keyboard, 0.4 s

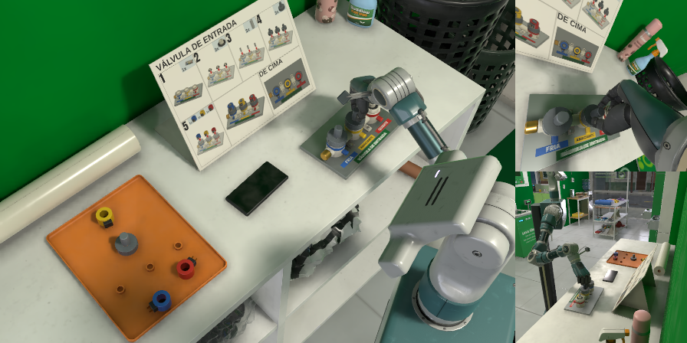R 253 1123 995, -1 100 3, -23 -3 97, 11, tips 16 28 125, 15 63 126, 7 45 69, -10 41 62, -22 41 57. Base. Camera 2127, 0 81 58, 100 -1 0

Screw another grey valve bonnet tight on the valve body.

> x8 thumb -13 8 0 index 13 -7 0
